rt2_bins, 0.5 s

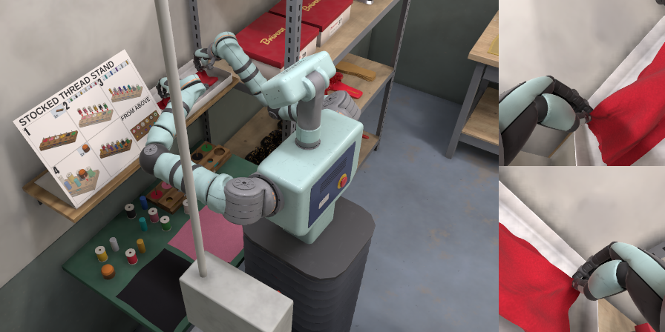R 615 -232 470, 23 -2 -97, 97 -6 23, 0, tips 12 39 102, 16 47 105, 3 45 103. L 602 -35 476, 43 -3 -90, -90 7 -43, 0, tips 12 -40 102, 19 -45 105, 4 -44 105. Base. Camera -525 885 1544, 45 -55 -71, -79 -62 -2

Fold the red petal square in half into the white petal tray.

0 137 129 121 128 118 127 255 128 128 128 128 128 128 128 128 128 140 129 121 125 101 128 255 128 128 128 128 128 128 128 128 128 128 128 128
